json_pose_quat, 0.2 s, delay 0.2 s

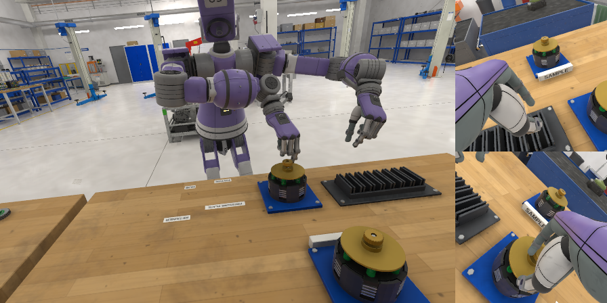R 476 87 122, 0 -1 -100, 100 9 0, 24, tips 15 18 124, 17 69 124, 7 44 74, -10 40 66. L 538 261 168, -7 -37 -93, -98 17 0, 11, tips 15 -28 124, 15 -66 126, 6 -43 74, -10 -40 66. Base. Camera 1045 -218 440, -89 18 -41, 24 97 -9
{"right": {"position": [0.476, 0.087, 0.122], "rotation": [0.002, 0.676, 0.737, -0.003], "gripper": 0.024, "thumb": [0.015, 0.018, 0.124], "index": [0.017, 0.069, 0.124], "middle": [0.007, 0.044, 0.074], "ring": [-0.010, 0.040, 0.066]}, "left": {"position": [0.538, 0.261, 0.168], "rotation": [0.147, 0.631, -0.752, 0.122], "gripper": 0.011, "thumb": [0.015, -0.028, 0.124], "index": [0.015, -0.066, 0.126], "middle": [0.006, -0.043, 0.074], "ring": [-0.010, -0.040, 0.066]}, "base": [0.000, 0.000, 0.000]}

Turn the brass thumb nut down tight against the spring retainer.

{"right": {"position": [0.480, 0.055, 0.122], "rotation": [0.001, 0.656, 0.755, -0.003], "gripper": 0.029, "index": [0.014, 0.080, 0.126], "middle": [0.007, 0.044, 0.073], "ring": [-0.010, 0.040, 0.065]}, "left": {"position": [0.538, 0.260, 0.168], "ring": [-0.010, -0.040, 0.065]}}
